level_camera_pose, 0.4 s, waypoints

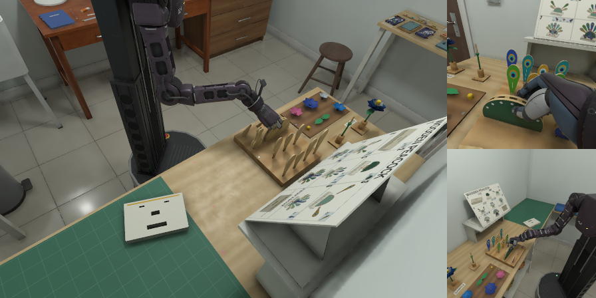R 269 718 720, 55 81 22, 52 -13 -85, 8, tips 13 27 104, 20 47 105, 5 48 105, -8 34 53, -18 33 48. Base. Camera 791, 6 78 63, 100 -8 0
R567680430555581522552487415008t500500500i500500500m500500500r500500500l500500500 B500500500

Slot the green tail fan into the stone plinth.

R567662429556581521550487415000t501518494i498490496m500492496r500500498l500500497
